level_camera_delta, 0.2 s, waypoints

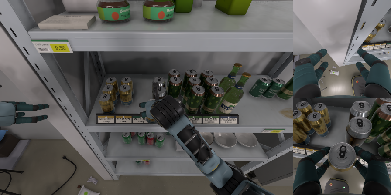R 28 420 357, -11 72 68, 99 -1 16, 52, tips 19 -34 130, 19 34 131, -19 35 131, -19 -36 131. L -399 351 284, 10 71 70, 99 -1 -14, 72, tips 19 44 131, 19 -44 131, -19 -44 131, -19 45 131. Base. Head 0 45. Camera 557, 0 71 70, 100 0 0

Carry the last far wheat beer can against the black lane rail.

R442499522500499501485t500516497i500475494m500474494r500525494 L500500500500500500499i500500500m500500500r500500500 B500500500 E500500
